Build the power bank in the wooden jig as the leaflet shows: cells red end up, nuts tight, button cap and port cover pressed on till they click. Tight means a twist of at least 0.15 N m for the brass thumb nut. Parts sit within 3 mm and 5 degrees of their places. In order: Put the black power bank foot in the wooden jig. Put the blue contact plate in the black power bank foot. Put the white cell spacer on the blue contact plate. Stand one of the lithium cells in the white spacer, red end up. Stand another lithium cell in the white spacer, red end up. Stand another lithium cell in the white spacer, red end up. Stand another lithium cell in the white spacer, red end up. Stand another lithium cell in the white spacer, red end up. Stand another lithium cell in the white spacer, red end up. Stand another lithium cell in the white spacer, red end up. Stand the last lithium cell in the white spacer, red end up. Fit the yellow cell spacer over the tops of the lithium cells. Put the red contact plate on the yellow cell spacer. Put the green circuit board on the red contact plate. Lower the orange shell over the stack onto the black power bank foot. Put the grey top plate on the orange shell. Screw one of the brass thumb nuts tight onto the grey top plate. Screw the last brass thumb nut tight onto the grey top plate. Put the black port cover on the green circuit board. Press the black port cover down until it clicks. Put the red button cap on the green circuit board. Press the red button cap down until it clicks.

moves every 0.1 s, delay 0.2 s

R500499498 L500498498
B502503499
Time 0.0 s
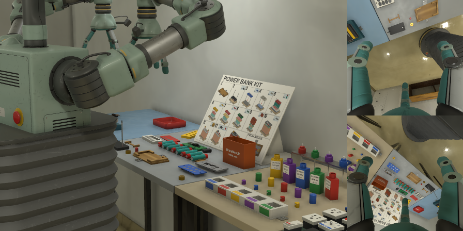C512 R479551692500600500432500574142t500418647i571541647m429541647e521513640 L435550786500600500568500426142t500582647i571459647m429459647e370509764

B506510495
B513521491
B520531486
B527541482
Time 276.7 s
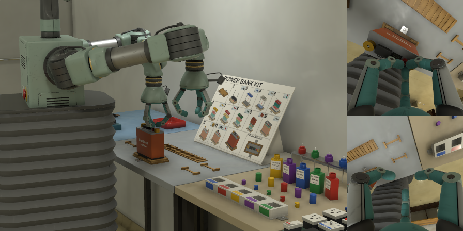C512 R516593712500600500466500406045t500469633i527515632m474515633e505529643 L481612753500600500600500500005t500511632i509494633m491495633e464541820

Lt500495500m504502499
Lt500498498i496502497m504502497
L499500500t500497498i495503496m505503496
hold
L498502500
L498504501
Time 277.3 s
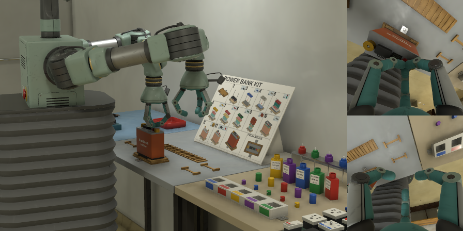C512 R516593712500600500466500406045t500469633i527515632m474515633e505529643 L481612753500600500600500500000t500508633i506496634m493496634e464541820

L498507501t500497498
L499508501
L499510500i495503497
L499513501
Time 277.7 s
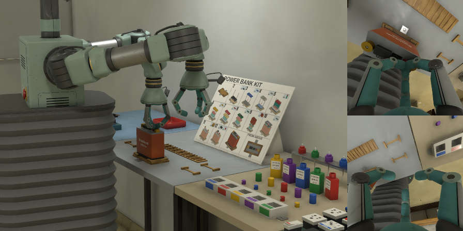C512 R516593712500600500466500406045t500469633i527515632m474515633e505528643 L481613753500600500600500500000t500507633i506496633m493497633e464542820

L499514501t500496498i494504497m507503497
Lt500495498i491505496m509504496
Lt500494497i490506495m510505495
Lt500494498
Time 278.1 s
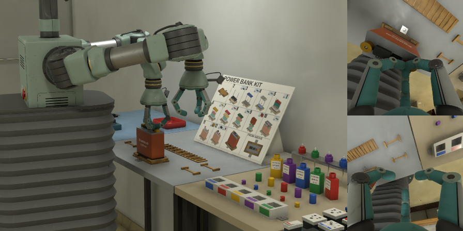C512 R515593712500600500466500406045t500469633i527515632m474515633e505529643 L481614753500600500600500501000t500507631i507496631m494497631e464542820

hold
Lm509505496
L499508500
L499501500
L498493503t500497499i493504497m506504497
L496485508t500508501i504498500m496497500
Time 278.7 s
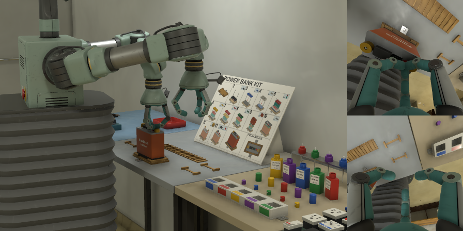C512 R516593712500600500466500406045t500469633i527515632m474515633e505529643 L481614753500600500600500501000t500506631i506496632m494497632e464542820

L490479520t500519501i516491500m484491500
L482476537t500523501i520489500m480488500
L475478553i517490501
L472480564
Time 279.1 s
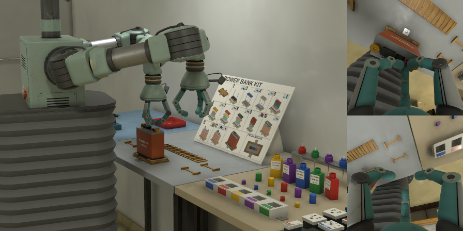C512 R516593712500600500466500406045t500469633i527515632m474515633e505528643 L479608759500600500600500500025t500522633i517490632m483490633e460538826

L470482568
L470482570
L470482569
L470482569501500500500
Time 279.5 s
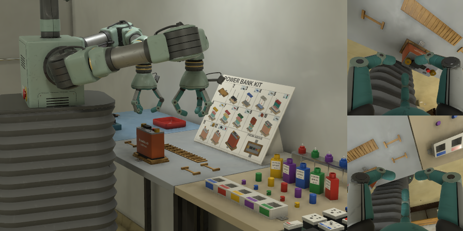C512 R516593712500600500466500406045t500469633i527515632m474515633e505528643 L470602780500600500600500501045t500531633i526485633m474485633e446534841

L471483565
L473485561
L477487550
L483490539
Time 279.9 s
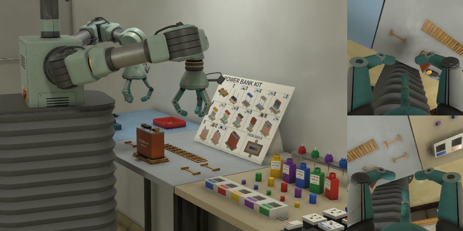C512 R516593712500600500466500406045t500469633i527515632m474515633e505529643 L459596807500600500600500500046t500531633i527485633m473485633e413532860

L489493524e475497505
Le489497502
L498497502
hold
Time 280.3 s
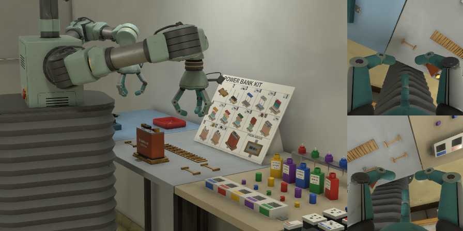C512 R516593712500600500466500406045t500469633i527515632m474515633e505529643 L454594818500600500600500501046t500531633i527485633m473485633e401532863

hold
hold
hold
hold
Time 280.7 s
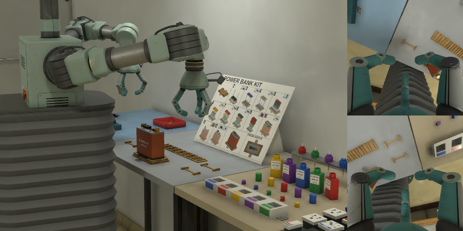C512 R516593712500600500466500406045t500469633i527515632m474515633e505529643 L454593818500600500600500501046t500531633i527485633m473485633e400531863

hold
hold
hold
hold
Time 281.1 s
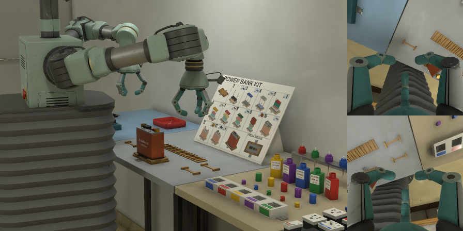C512 R516593712500600500466500406045t500469633i527515632m474515633e505529643 L454593818500600500600500501046t500531633i527485633m473485633e400531863

hold
hold
hold
hold
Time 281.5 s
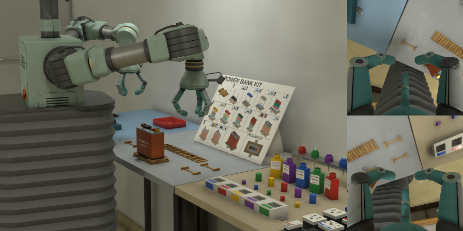C512 R516593712500600500466500406045t500469633i527515632m474515633e505529643 L454593818500600500600500501046t500531633i527485633m473485633e400531863

done
